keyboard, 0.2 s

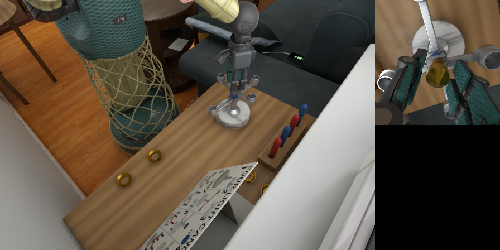R 125 556 597, 1 100 -1, -14 1 99, 40. Base. Camera 752, -7 80 60, 100 9 0

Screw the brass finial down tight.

> q5
